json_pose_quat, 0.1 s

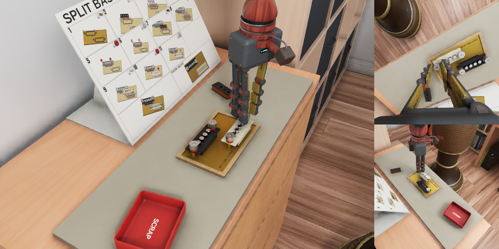R 582 131 848, 0 0 -100, 60 80 0, 26. Camera 481 785 1335, 26 -73 -63, -94 -34 0
{"arm": {"position": [0.582, 0.131, 0.848], "rotation": [0.000, -0.315, -0.949, 0.002], "gripper": 0.026}}

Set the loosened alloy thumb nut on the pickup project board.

{"arm": {"position": [0.583, 0.132, 0.849], "rotation": [0.001, -0.550, -0.835, 0.003]}}
